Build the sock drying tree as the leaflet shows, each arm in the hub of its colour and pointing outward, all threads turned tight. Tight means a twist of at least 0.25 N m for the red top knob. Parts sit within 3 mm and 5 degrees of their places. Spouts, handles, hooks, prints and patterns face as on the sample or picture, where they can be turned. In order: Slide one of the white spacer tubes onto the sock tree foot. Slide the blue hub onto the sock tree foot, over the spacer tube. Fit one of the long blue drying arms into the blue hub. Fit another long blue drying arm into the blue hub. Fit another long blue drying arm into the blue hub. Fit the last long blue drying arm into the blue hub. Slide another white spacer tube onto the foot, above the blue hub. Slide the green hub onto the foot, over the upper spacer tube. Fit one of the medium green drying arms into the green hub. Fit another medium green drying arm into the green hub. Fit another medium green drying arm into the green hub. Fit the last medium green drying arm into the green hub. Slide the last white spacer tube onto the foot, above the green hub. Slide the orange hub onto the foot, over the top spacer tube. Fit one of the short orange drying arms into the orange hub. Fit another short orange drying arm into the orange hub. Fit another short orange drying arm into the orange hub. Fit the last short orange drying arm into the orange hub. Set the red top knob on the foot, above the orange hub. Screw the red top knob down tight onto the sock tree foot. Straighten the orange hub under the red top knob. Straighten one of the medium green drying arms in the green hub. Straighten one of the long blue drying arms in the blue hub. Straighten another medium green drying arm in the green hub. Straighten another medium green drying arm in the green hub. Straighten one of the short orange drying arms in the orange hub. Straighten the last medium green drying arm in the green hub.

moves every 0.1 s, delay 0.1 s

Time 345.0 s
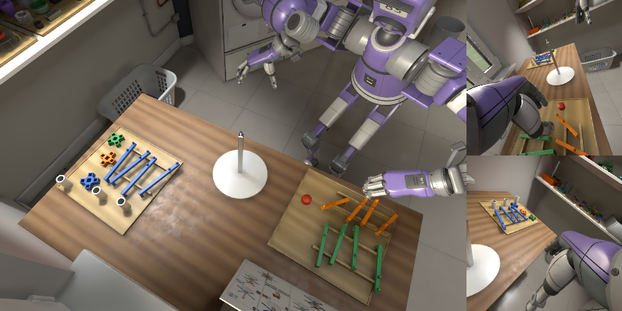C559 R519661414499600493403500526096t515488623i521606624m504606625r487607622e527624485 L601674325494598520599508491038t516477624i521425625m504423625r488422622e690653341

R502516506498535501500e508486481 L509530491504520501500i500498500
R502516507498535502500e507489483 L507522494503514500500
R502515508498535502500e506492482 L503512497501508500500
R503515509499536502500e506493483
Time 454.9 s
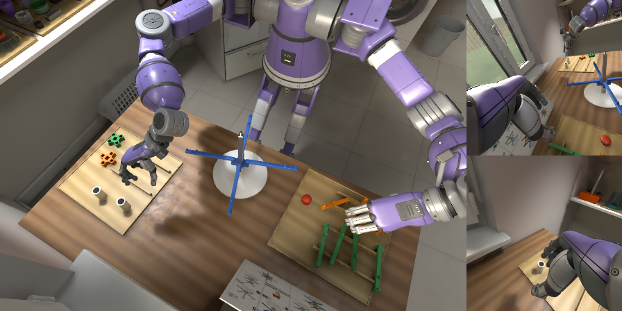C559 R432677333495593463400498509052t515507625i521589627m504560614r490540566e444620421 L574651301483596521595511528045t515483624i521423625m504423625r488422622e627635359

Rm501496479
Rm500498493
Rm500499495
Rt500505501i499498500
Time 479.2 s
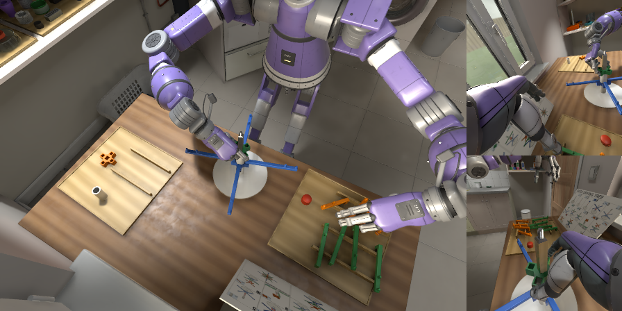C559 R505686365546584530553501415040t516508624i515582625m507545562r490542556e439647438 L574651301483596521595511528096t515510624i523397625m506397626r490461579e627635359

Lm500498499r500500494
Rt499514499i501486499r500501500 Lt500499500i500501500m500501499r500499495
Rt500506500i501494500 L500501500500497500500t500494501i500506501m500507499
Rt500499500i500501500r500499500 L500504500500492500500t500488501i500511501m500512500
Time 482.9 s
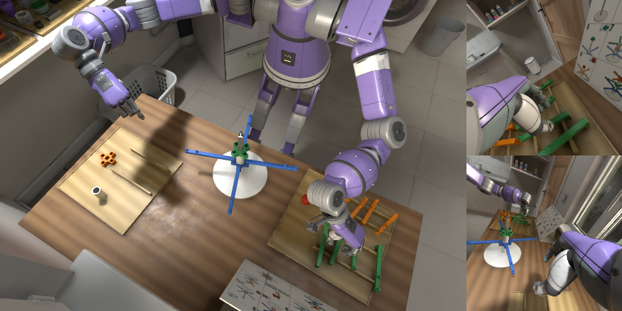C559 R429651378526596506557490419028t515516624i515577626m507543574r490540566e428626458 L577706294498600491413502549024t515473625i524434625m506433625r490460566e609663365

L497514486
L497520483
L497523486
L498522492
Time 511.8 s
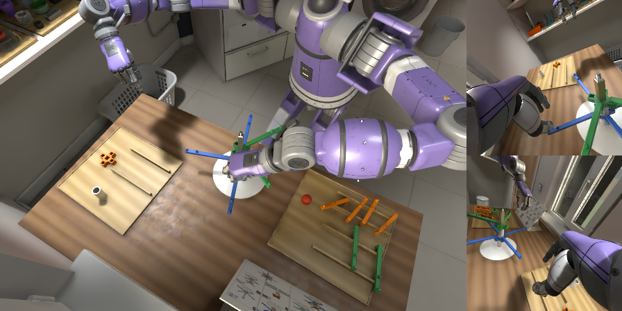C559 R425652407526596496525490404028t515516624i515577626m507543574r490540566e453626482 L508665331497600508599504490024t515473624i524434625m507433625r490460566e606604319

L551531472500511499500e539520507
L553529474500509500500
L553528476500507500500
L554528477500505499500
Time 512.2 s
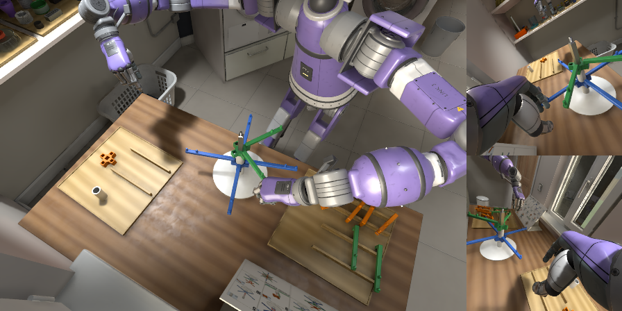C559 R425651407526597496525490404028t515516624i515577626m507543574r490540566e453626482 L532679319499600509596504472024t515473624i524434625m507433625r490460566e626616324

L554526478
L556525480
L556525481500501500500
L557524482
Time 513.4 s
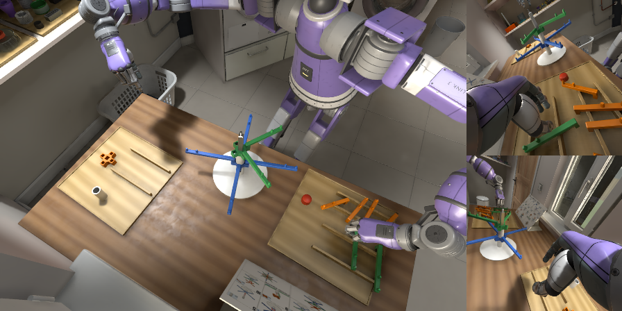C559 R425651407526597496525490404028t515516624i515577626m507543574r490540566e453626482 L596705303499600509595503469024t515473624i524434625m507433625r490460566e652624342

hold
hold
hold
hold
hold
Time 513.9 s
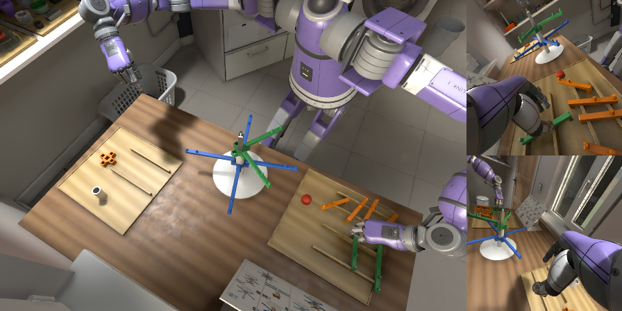C559 R425652407526596496525490404028t515516624i515577626m507543574r490540566e453626482 L599706303500600509595503469024t515473624i524434625m507433625r490460566e652624343

L500499499
hold
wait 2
L501504506
L502508512500499500500
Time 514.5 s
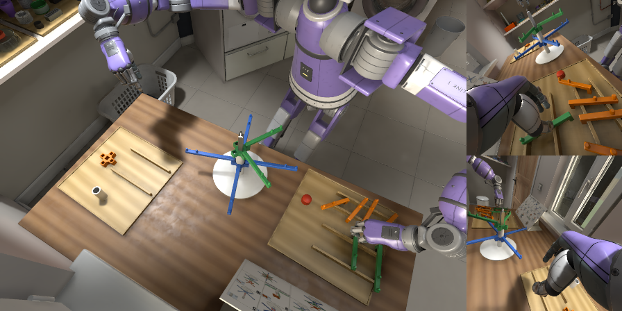C559 R425652407526596496525490404028t515516624i515577626m507543574r490540566e453626482 L599706303500600509595503469024t515473624i524434625m507433625r490460566e652624343

L503516517
L503521518
L503524513
L502522506
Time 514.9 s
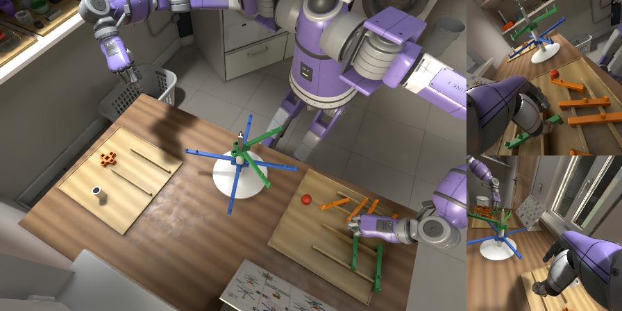C559 R425652407526596496525490404028t515516624i515577626m507543574r490540566e453626482 L600713310500600509595503470024t515473624i524434625m507433625r490460566e654624345

L501516502
L500510501
hold
hold
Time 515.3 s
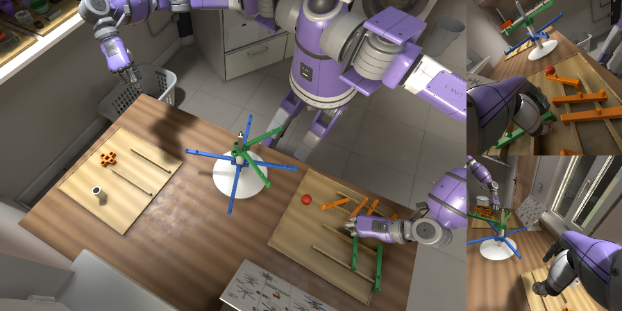C559 R425652407526596496525490404028t515516624i515577626m507543574r490540566e453626482 L600719310500600509595503470024t515473624i524434625m507433625r490460566e652625342

L500500500
Lt500495500i500503500m500504500
hold
Li500504500m500504500
Lt500496500i500504500m500504500
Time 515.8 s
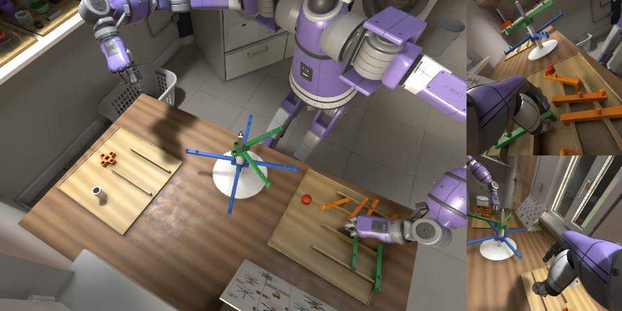C559 R425652407526596496525490404028t515516624i515577626m507543574r490540566e453626482 L600719310500600509595503470017t515469624i524436625m507436625r490460566e651625342

Lm500504500
Lt500496500i500504500m500504500
Lt500496500i500504500m500505500
Lt500501500i500504500m499500500
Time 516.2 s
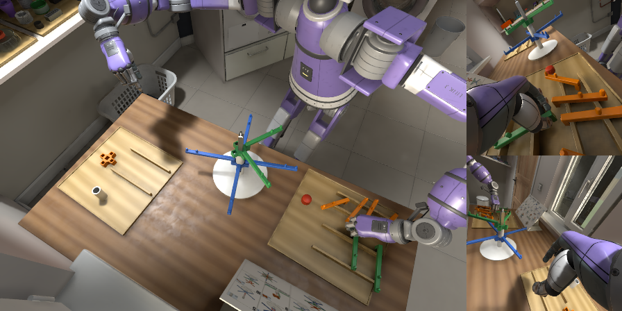C559 R425652407526596496525490404028t515516624i515577626m507543574r490540566e453626482 L600719310500600509595503470011t515466624i524440625m507440625r490460566e651625342

Lt500496499i499501500m500502499
Lt501487495i499504498m499505497r500500498
Lt503479492i498507497m500509496r500500497
Lt503479492i498509497m499510496
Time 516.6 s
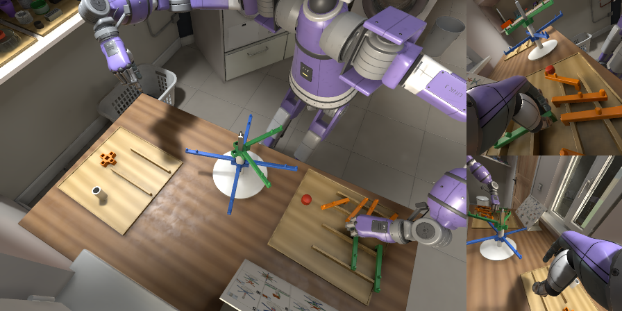C559 R425652407526596496525490404028t515516624i515577626m507543574r490540566e453626482 L600719310500600509595503470008t515464624i524441625m506441625r490460565e651625342

Li498510497r500500497
Lt502481493r500500497
Li499510496
Lr500499497
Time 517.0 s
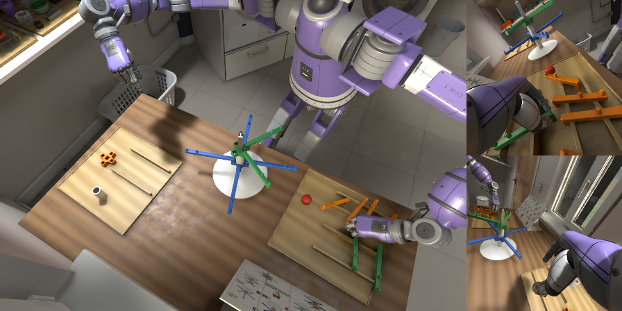C559 R425652407526596496525490404028t515516624i515577626m507543574r490540566e453626482 L600719310500600509595503470007t515464624i523441625m506442625r490460561e651625342

hold
L500498500t503477490i498511495m500511494r500499497
L500494500t503476490m500512494
L497488500500501500500r500499498
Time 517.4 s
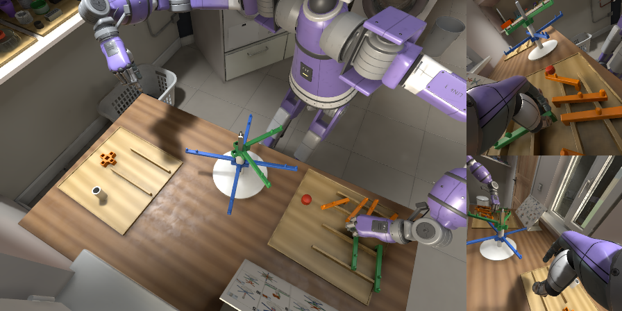C559 R425652407526596496525490404028t515516624i515577626m507543574r490540566e453626482 L600718310500600509595503470007t515464624i524442625m506442625r490459558e651624342

L492482499500503500500
L482479497500509500500i498511496r500499499
L468479495500516500500
L453480493500521500500
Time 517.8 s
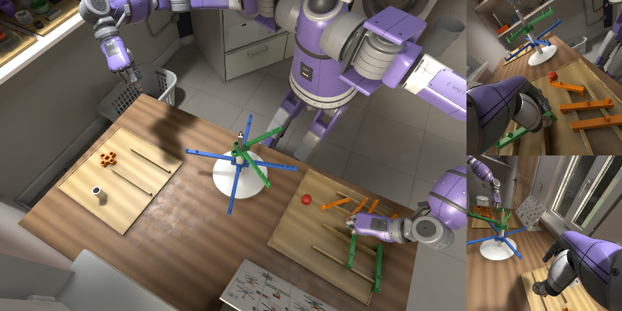C559 R425651407526597496525490404028t515516624i515577626m507543574r490540566e453626482 L595711310501600509592503462007t515464624i524442624m507442625r490458556e652624343

L443482492500524500500
L439483494500523501500
L437481496501520501500
L438479499501517501500
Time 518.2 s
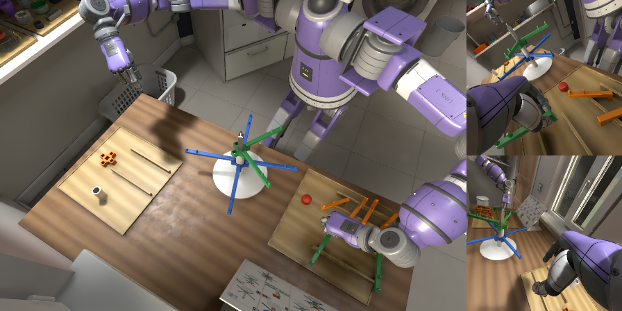C559 R425652407526597497525490404028t515516624i515577626m507543574r490540566e453626482 L572704306503600509575504434007t515464624i524442625m507442625r490457556e635622329

L439477503500513500500
L440476507500510501500
L442475512500507501500
L445474518500506501500
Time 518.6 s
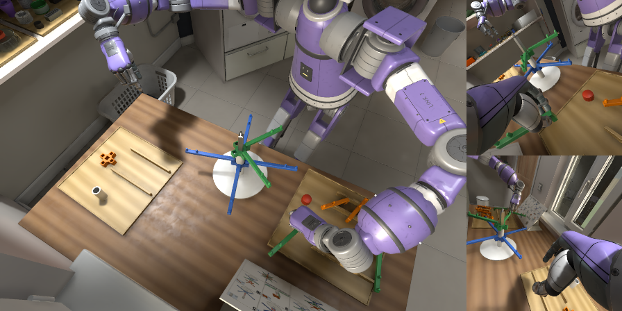C559 R425652407526597497525490404028t515516624i515577626m507543574r490540566e453626482 L547694307504600509562505422007t515464624i524442625m507442625r490457556e615620320

L445473525500504501500
L449474531500503501500e468488498
L454476536e470488499
L456476542500502501500e472486501
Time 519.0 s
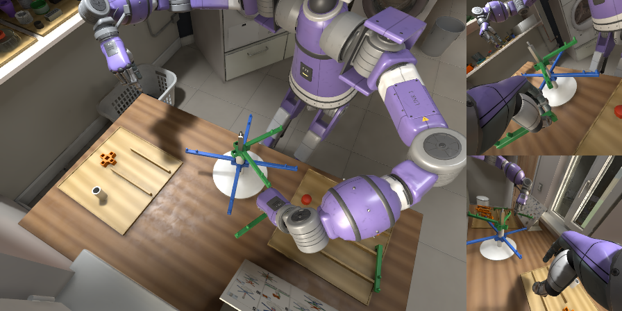C559 R425651407526597496525490404028t515516624i515577626m507543574r490540566e453626482 L522682319504600508557505418007t515464624i524442625m507442625r490457556e597615317

L460480547e474488502
L464481551501502501500e474488503
L468484555501502501500e474489504
L472486556501503501500e473490505
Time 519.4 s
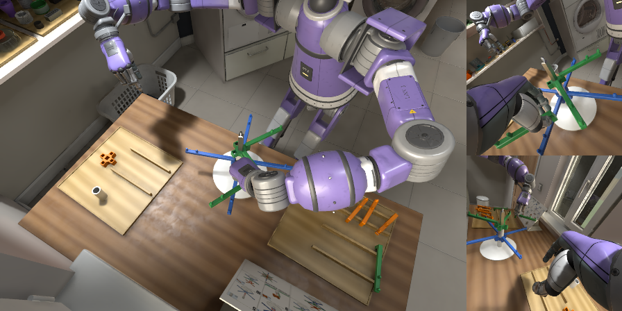C559 R425652407526596497525490404028t515516624i515577626m507543574r490540566e453626482 L506675339503600509555505417007t515464624i524442625m507442625r490457556e586610318

L476489555e474490506
L484495547501502500500e478493506
L491500537500502501500
L498504523
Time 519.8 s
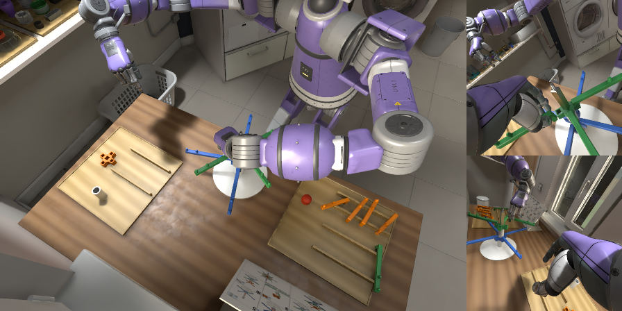C559 R425651407526597496525490404028t515516624i515577626m507543574r490540566e453626482 L499672356504600509552506415007t515464624i524442625m507442625r490457556e578607320

L502506513
L503505504
L502503501501500500500
hold
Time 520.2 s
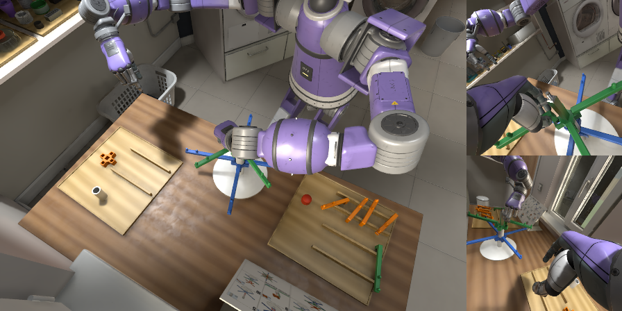C559 R425652407526596496525490404028t515516624i515577626m507543574r490540566e453626482 L499674361503600509552506415007t515464624i524442625m507442625r490457556e576607320

hold
hold
L499501499499499500500
L499502499498498501500
L499504500497497501500
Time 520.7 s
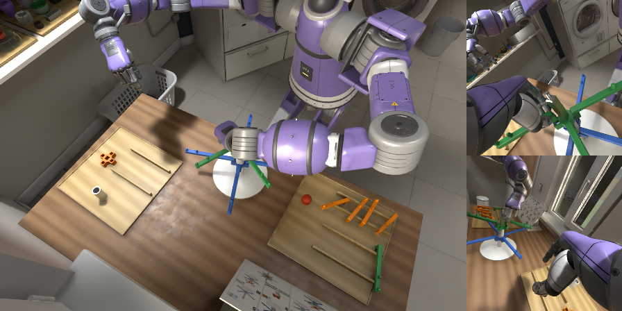C559 R425652407526596496525490404028t515516624i515577626m507543574r490540566e453626482 L499674361503600509552506415007t515464624i524442625m507442625r490457556e576607320

L500506500497497501500
L500509500
L500509500499499500500
L500511500
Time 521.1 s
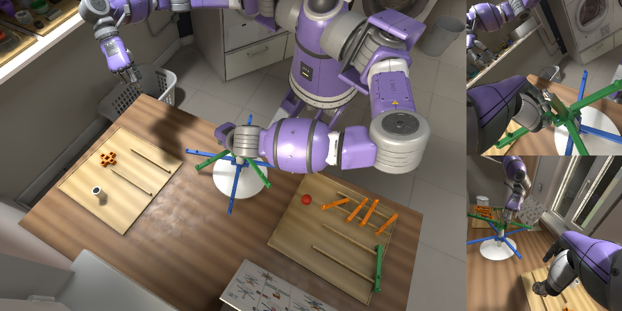C559 R425652407526596496525490404028t515516624i515577626m507543574r490540566e453626482 L498676361502600506555504417007t515464624i524442625m507442625r490457556e576607320

L501512500
L501513500500500500500e498503500
L502514500499499501500
L502516501
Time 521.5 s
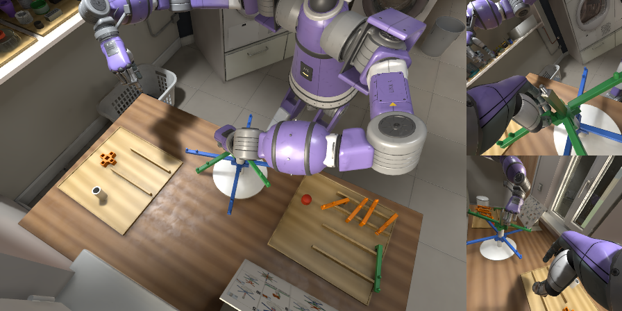C559 R425652407526596496525490404028t515516624i515577626m507543574r490540566e453626482 L498679361501600505556504417007t515464624i524442624m507442625r490457556e576608320

L502515501499499501500
L502513500
L502511500
hold
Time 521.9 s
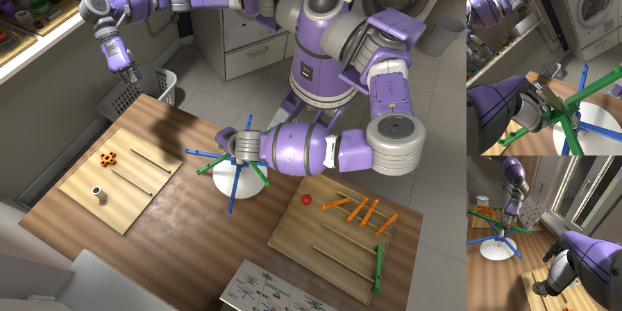C559 R426651407526597496525490404028t515516624i515577626m507543574r490540566e453626482 L498682361499600504557504418007t515464624i524442624m507442625r490457556e576609320

hold
L502507500500501500500
L502503500501501501500
L502500499501501502500
L502496499501501502500
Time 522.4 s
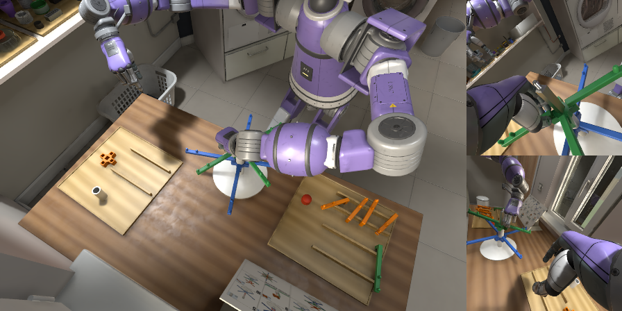C559 R425652407526596497525490404028t515516624i515577626m507543574r490540566e453626482 L498682361498600505556505418007t515464624i524442624m507442625r490457556e577609320

L502495500500501503500
L501495501
L500496500
hold
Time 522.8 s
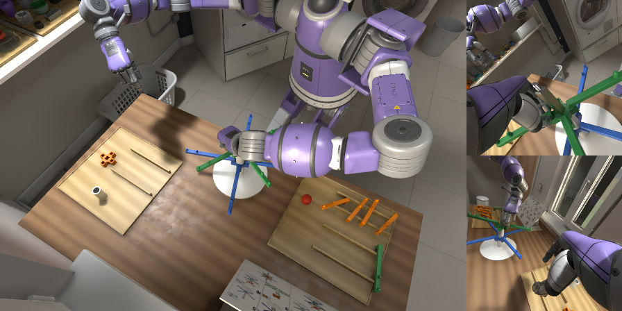C559 R425651407526596496525490404028t515516624i515577626m507543574r490540566e453626482 L499680361495600505555507417007t515464624i524442625m507442625r490457556e579609319

hold
hold
L498502500500501497500
L497505500500502493500
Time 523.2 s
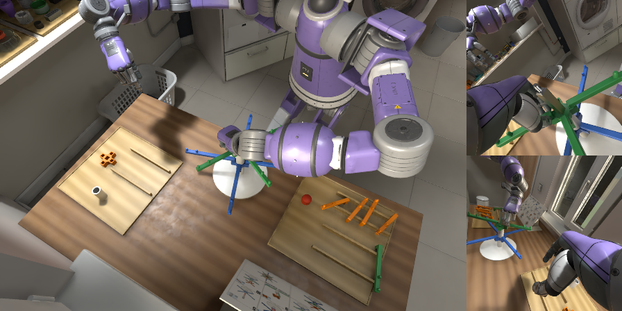C559 R425651407526597496525490404028t515516624i515577626m507543574r490540566e453626482 L499680361495600505555507417007t515464624i524442625m507442625r490457556e579609319

L497506501
L499506501
L500502500500500499500
L500500500t502481493i498508497m499509496e498496501
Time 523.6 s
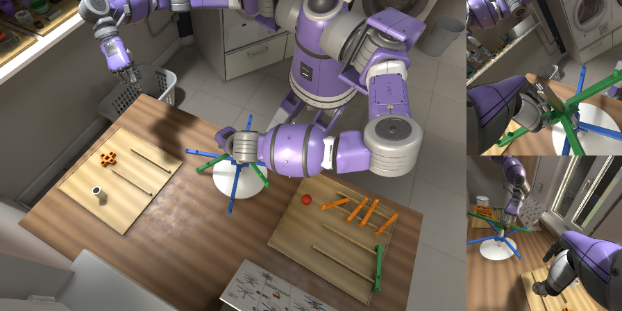C559 R425651407526597496525490404028t515516624i515577626m507543574r490540566e453626482 L498681361501600505554504416007t515464624i524442625m507442625r490457556e575610320

L500500500t501494498i499503499m499503499
Lt500501500i500499500m500499500
Lt500501500
Lt500501500i500498500m500498500
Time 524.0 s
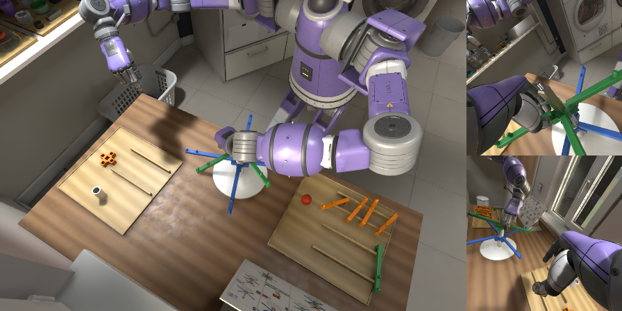C559 R425652407526596496525490404028t515516624i515577626m507543574r490540566e453626482 L498681361502600505554503416010t515466624i524441625m507441625r490457556e575609320

Lt500502500i500498500m500498500
Lt500506500i500494500m500494500r500501502
Lt500506500r500501505
Lr500502506
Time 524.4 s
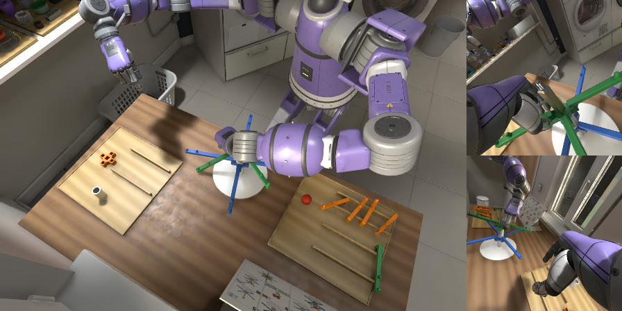C559 R425652407526596496525490404028t515516624i515577626m507543574r490540566e453626482 L498681361502600505554503416018t515470624i524437625m507437625r490458557e575609320

Lm499498500r500502506
Lr500501505
L499497499
L498493498
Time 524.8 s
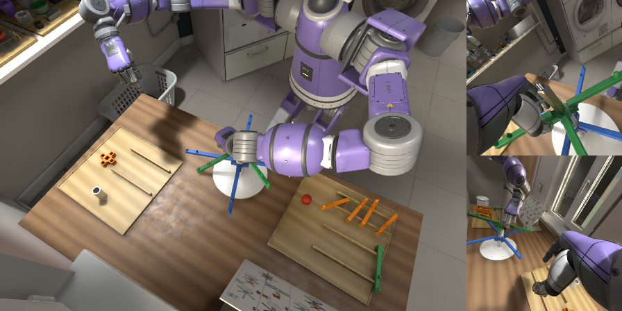C559 R425652407526596496525490404028t515516624i515577626m507543574r490540566e453626482 L498681361502600505554503416024t515473624i524434625m506434625r490460564e575609320

L497489492r500500501
L498489485500499500500
L503494472
L510501462500498500500e517505495
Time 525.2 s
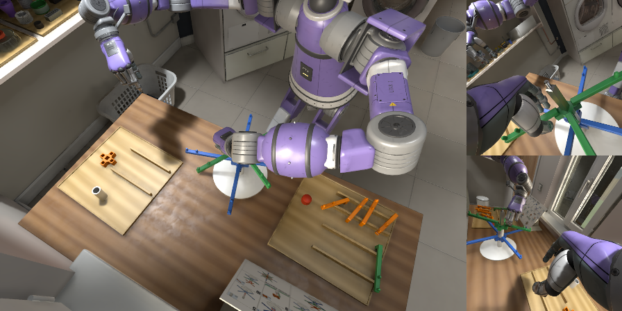C559 R425652407526596496525490404028t515516624i515577626m507543574r490540566e453626482 L498677357502600505555503416024t515473624i524434625m506433625r490460566e576608320

L517510451500497500500e522509494
L522517445i500499500e524513494
L526521445500498499500e523516495
L529521447e521515496
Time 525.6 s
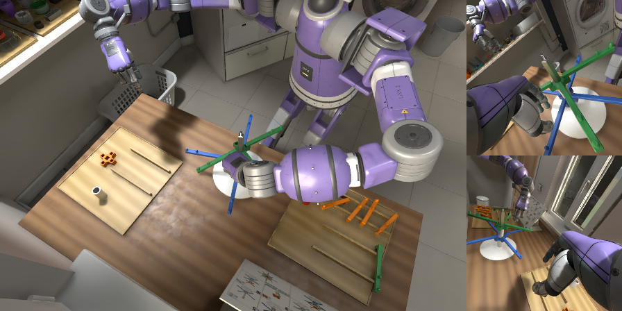C559 R425652407526596496525490404028t515516624i515577626m507543574r490540566e453626482 L506682337502600506557504418024t515473624i524434625m506433625r490460566e584612318

L533521448500499499500e521513497
L535522451e518514498
L538522452e518513499
L540522456500499500500e517512500
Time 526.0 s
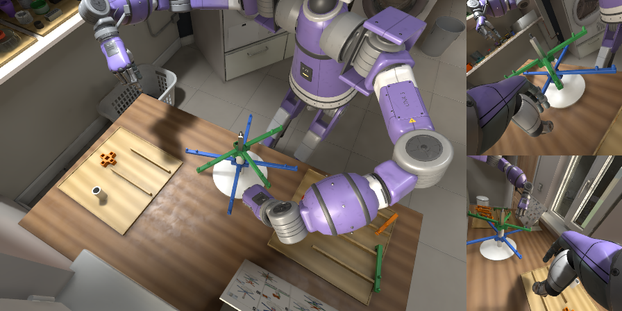C559 R425651407526597496525490404028t515516624i515577626m507543574r490540566e453626482 L522691314502600506558504419024t515473624i524433625m506433625r490460566e595619317

L544523459500499499500e518512501
L546522461499499499500e516511501
L549522465499499499500e516511501
L551520468500498499500e517510502
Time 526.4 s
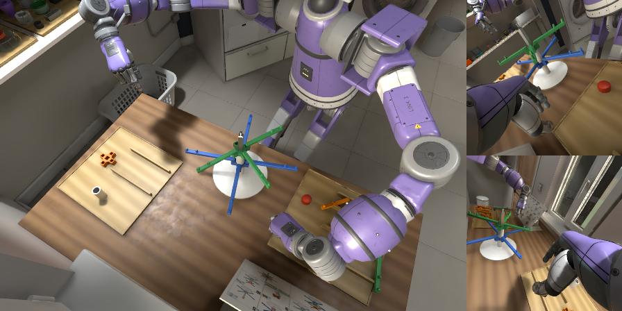C559 R425652407526596496525490404028t515516624i515577626m507543574r490540566e453626482 L539700301503600506559503419024t515473624i524433625m506433625r490460566e600623317

L555519471500497499500e519510502
L557518474500496499500e520509503
L559515478500494499500e523507504
L560513482500492499500
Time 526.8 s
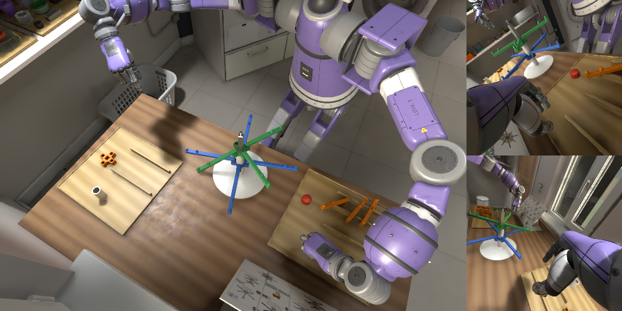C559 R425652407526596496525490404028t515516624i515577626m507543574r490540566e453626482 L562707290503600507563504423024t515473624i524433625m506433625r490460566e608627319

L560510486500490499500
L562506490500487499500
L565501494500483499500
L563496498500480499500
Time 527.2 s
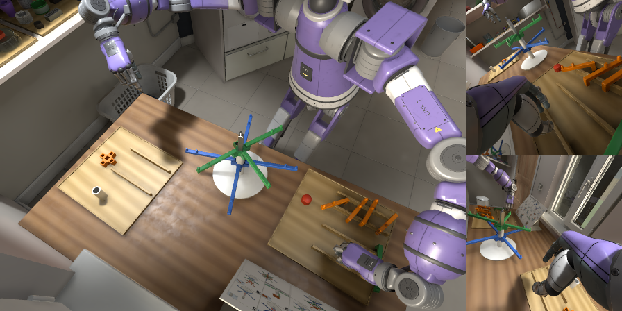C559 R425652407526596496525490404028t515516624i515577626m507543574r490540566e453626482 L588711286503600508575503434024t515473624i524433625m506433625r490460566e620629322

L558492502500478499500
L551490504500478499500
L536490504500483500500
L524492503501488500500
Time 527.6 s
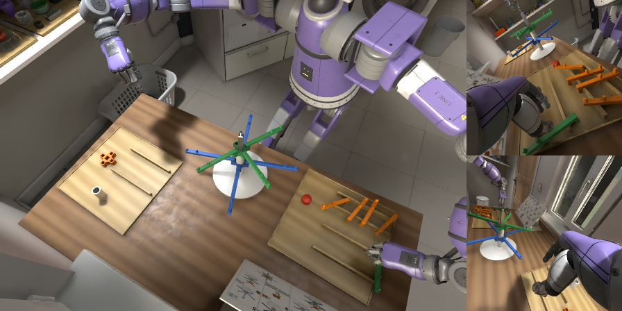C559 R425652407526596496525490404028t515516624i515577626m507543574r490540566e453626482 L610707287502600508591502459024t515473624i524433625m506433625r490460566e637625330

L510496502501494500500
hold
hold
hold
L501504505
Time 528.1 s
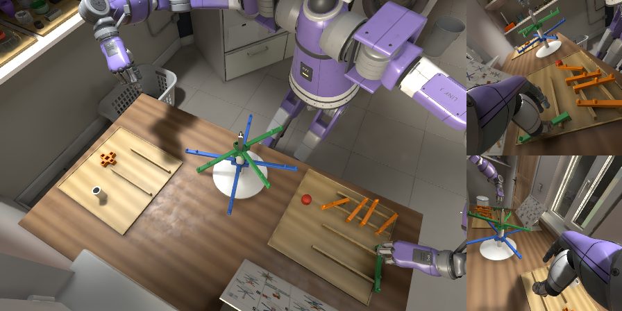C559 R425652407526596496525490404028t515516624i515577626m507543574r490540566e453626482 L614706288501600509594502466024t515473624i524433625m506433625r490460566e643623334

L501509510
L501516515
L500521516
L500523512
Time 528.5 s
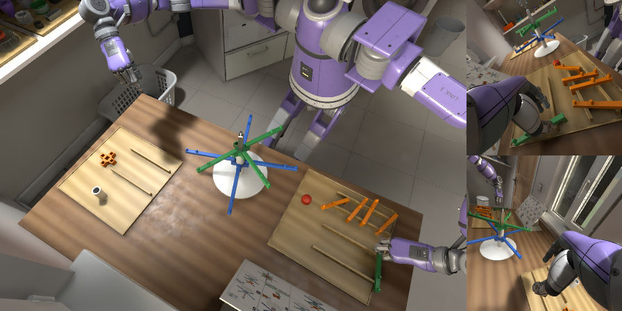C559 R425652407526596496525490404028t515516624i515577626m507543574r490540566e453626482 L615709292501600509594502466024t515473624i524433625m506433625r490460566e644623335

L500522506
L500517502
L500510500
L500504500
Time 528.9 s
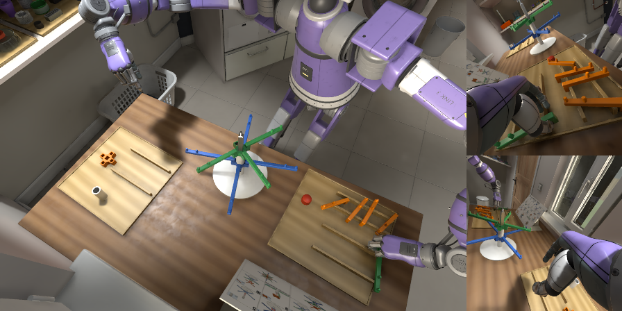C559 R425652407526596496525490404028t515516624i515577626m507543574r490540566e453626482 L614718295501600509594503466024t515473624i524433625m506433625r490460566e642624334

L500501500
hold
Lt500498500i500501500m500502500
Lt500496500i500503500m500505500
Lt500496500
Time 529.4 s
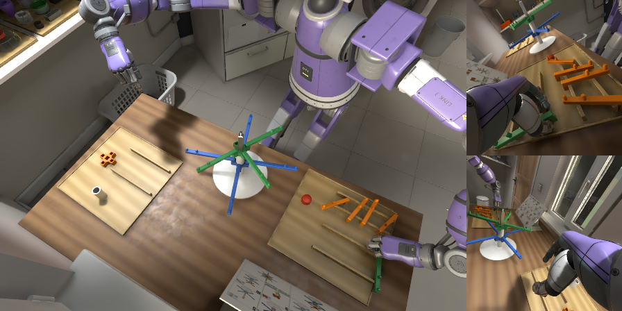C559 R425652407526596496525490404028t515516624i515577626m507543574r490540566e453626482 L614719295501600509594502466024t515472624i524433625m506434625r490460566e642625333

Lt500496500i500503500m500505500
Lt500497500i500503500m500505500
Lt500497500i500503500m500505500
Lt500497500i500503500m500505500
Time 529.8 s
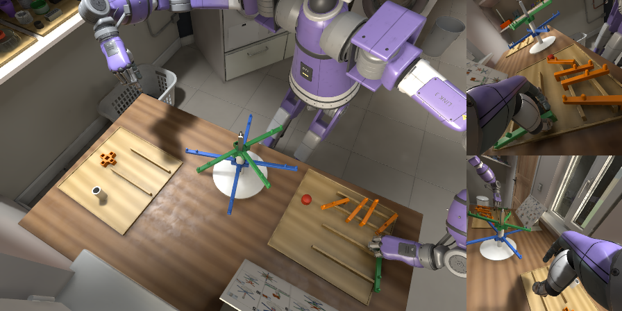C559 R425652407526596496525490404028t515516624i515577626m507543574r490540566e453626482 L614719295501600509594502466013t515467624i524438625m506441625r490460566e642625333

Lt500501500i500503501m500500499
Li500503501m500499500
Li499504500
Li499506500
